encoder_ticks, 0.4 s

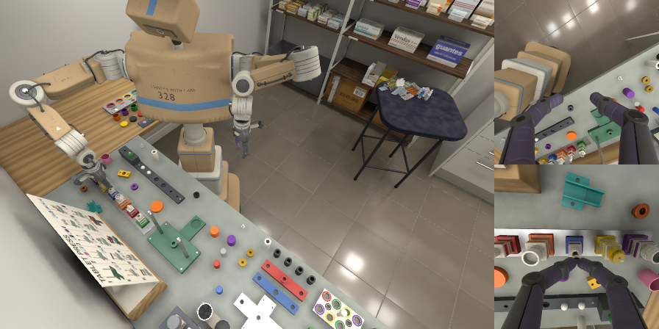R joints 96 47 -125 105 -63 -3 -83, 332 -359 104, -6 -4 -100, -65 -76 7, 0, tips 0 -8 146, 0 8 147. L joints 129 38 -113 136 -70 22 27, 286 245 301, 1 0 -100, 93 36 1, 37, tips 0 27 146, 0 -27 147. Torso joints 614. Base. Camera 944 227 1081, -60 4 -80, 2 100 4
3138,2585,630,3248,1328,2016,1104,0,0,-8,146,0,8,147,3520,2476,764,3590,1253,2303,2355,37,0,27,146,0,-27,147,614,0,0,2048

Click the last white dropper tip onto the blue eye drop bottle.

3124,2580,629,3237,1339,2009,1099,1,0,-4,144,0,2,144,3520,2476,764,3590,1253,2303,2355,37,0,27,146,0,-27,147,614,0,0,2048
